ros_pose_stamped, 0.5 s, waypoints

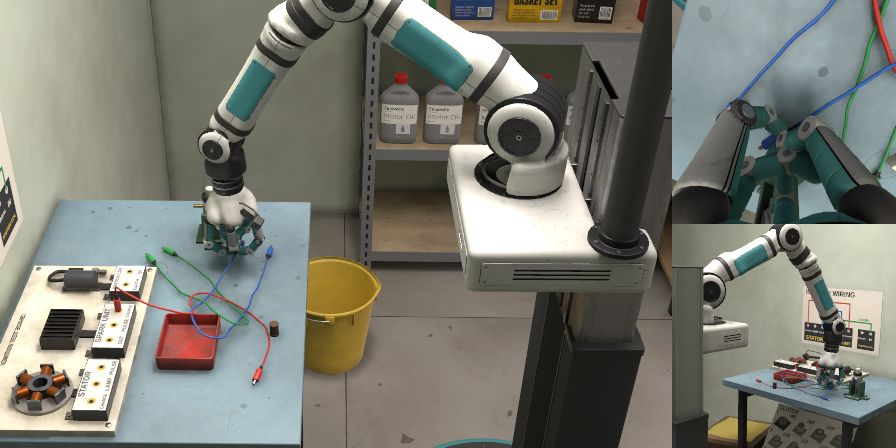R 559 -167 30, -8 3 -100, 95 -31 -9, 6, tips 0 -8 134, -15 5 113, 6 9 131, -7 13 133, 20 8 89. Base. Camera 377 1340 1145, -1 -82 -57, -100 0 1
pose: {position: {x: 0.5589, y: -0.1671, z: 0.0297}, orientation: {x: -0.809, y: -0.586, z: 0.024, w: 0.036}}
gripper: {position: 0.0058}
thumb: {thumb_x: 0.0000, thumb_y: -0.0076, thumb_z: 0.1340}
index: {index_x: -0.0148, index_y: 0.0052, index_z: 0.1135}
middle: {middle_x: 0.0060, middle_y: 0.0088, middle_z: 0.1311}
ring: {ring_x: -0.0068, ring_y: 0.0128, ring_z: 0.1332}
little: {little_x: 0.0204, little_y: 0.0076, little_z: 0.0888}
base: {forward: 0.0000, left: 0.0000, turn_left: 0.000}

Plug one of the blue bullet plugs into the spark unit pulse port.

pose: {position: {x: 0.5650, y: -0.1608, z: 0.1263}, orientation: {x: -0.873, y: -0.483, z: -0.061, w: -0.023}}
gripper: {position: 0.0000}
thumb: {thumb_x: 0.0000, thumb_y: 0.0043, thumb_z: 0.1232}
index: {index_x: -0.0209, index_y: 0.0070, index_z: 0.1020}
middle: {middle_x: 0.0009, middle_y: 0.0010, middle_z: 0.1242}
ring: {ring_x: -0.0018, ring_y: 0.0021, ring_z: 0.1254}
little: {little_x: 0.0198, little_y: 0.0066, little_z: 0.0930}
base: {forward: -0.0003, left: 0.0000, turn_left: 0.000}
